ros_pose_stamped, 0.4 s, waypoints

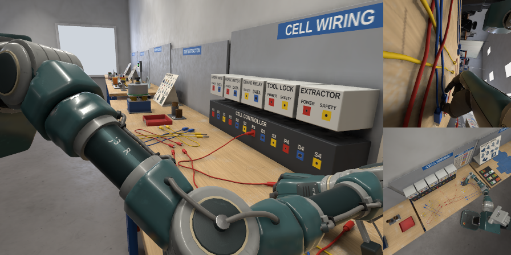R 385 -518 12, 74 30 -61, -37 93 1, 12, tips 13 28 124, 16 67 125, 6 43 74, -10 40 66, -22 39 59. Base. Camera -190 -556 339, 86 43 -25, 45 -89 1
pose: {position: {x: 0.3853, y: -0.5177, z: 0.0119}, orientation: {x: -0.166, y: 0.881, z: 0.086, w: 0.434}}
gripper: {position: 0.0116}
thumb: {thumb_x: 0.0134, thumb_y: 0.0283, thumb_z: 0.1242}
index: {index_x: 0.0157, index_y: 0.0666, index_z: 0.1254}
middle: {middle_x: 0.0058, middle_y: 0.0433, middle_z: 0.0739}
ring: {ring_x: -0.0099, ring_y: 0.0399, ring_z: 0.0663}
little: {little_x: -0.0216, little_y: 0.0394, little_z: 0.0591}
base: {forward: 0.0000, left: 0.0000, turn_left: 0.000}

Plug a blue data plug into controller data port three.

pose: {position: {x: 0.3843, y: -0.5184, z: 0.0084}, orientation: {x: -0.163, y: 0.883, z: 0.089, w: 0.432}}
gripper: {position: 0.0157}
thumb: {thumb_x: 0.0234, thumb_y: 0.0233, thumb_z: 0.1252}
index: {index_x: 0.0155, index_y: 0.0664, index_z: 0.1251}
middle: {middle_x: 0.0062, middle_y: 0.0435, middle_z: 0.0735}
ring: {ring_x: -0.0099, ring_y: 0.0401, ring_z: 0.0656}
little: {little_x: -0.0211, little_y: 0.0394, little_z: 0.0592}
base: {forward: -0.0001, left: -0.0002, turn_left: -0.001}
